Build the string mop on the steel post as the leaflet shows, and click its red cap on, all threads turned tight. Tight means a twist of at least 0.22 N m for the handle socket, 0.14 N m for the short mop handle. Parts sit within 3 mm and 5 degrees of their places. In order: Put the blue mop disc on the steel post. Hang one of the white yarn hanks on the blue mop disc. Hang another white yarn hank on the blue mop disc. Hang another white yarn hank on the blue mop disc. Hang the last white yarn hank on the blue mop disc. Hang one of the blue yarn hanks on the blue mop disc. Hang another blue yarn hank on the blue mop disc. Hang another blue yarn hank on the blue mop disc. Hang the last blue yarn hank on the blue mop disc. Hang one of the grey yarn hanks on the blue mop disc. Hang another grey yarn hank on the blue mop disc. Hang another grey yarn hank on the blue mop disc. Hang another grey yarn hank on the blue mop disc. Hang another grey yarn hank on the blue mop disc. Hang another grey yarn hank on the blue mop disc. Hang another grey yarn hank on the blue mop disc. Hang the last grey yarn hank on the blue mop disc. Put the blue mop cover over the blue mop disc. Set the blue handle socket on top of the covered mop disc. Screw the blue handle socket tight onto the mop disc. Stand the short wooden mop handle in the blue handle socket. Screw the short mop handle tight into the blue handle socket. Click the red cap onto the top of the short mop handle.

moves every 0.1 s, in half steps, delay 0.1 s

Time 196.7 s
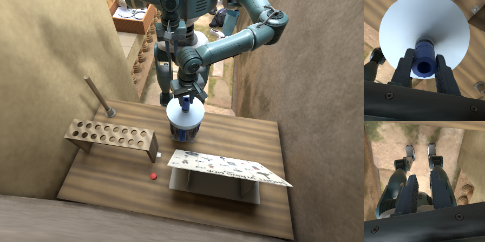C560 R491624401501600500401501484020e420546394 L507640348500600500403500477031e573581383

L500502500500614500500
L500502500500614500500
L502502499500606500500
L502502499500570500500
hold
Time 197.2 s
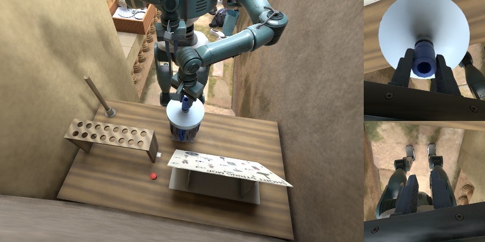C560 R491624401501600500401501484020e420546394 L506640348499600500428499570031e573582383

hold
hold
L502502499499500498512
hold
hold
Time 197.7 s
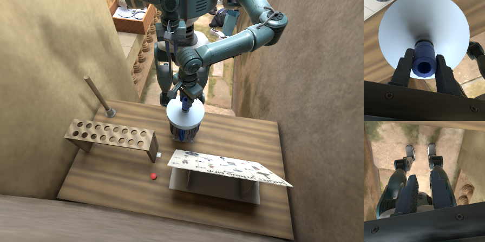C560 R491624401501600500401501484020e420546394 L507640348500600500437499578035e573582383

hold
L498498501500476500500
L498500501500432500500
L499500498500398500500
L499500498500388500500
